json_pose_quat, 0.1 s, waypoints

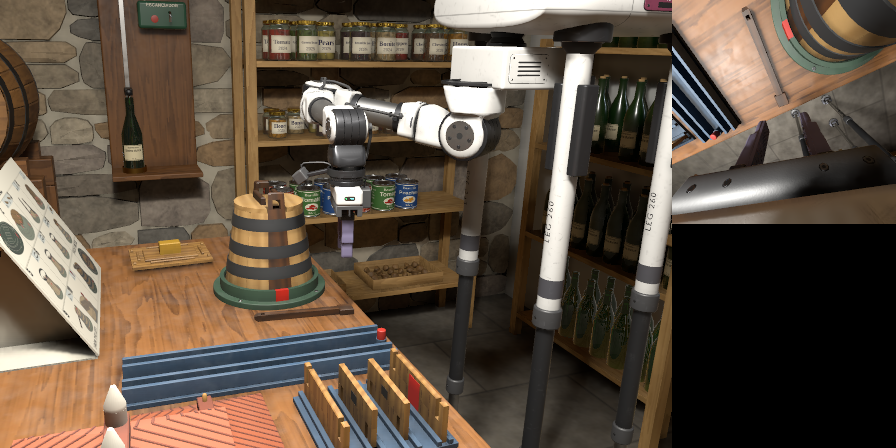R 549 91 134, 0 0 -100, -23 -97 0, 44. Base. Camera 935 1109 502, -33 -90 -29, -94 33 2
{"arm": {"position": [0.549, 0.091, 0.134], "rotation": [0.000, 0.993, -0.117, -0.002], "gripper": 0.044}, "base": [0.000, 0.000, 0.000]}

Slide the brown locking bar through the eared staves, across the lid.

{"arm": {"position": [0.545, 0.096, 0.097], "rotation": [-0.001, 0.998, -0.055, -0.001]}}
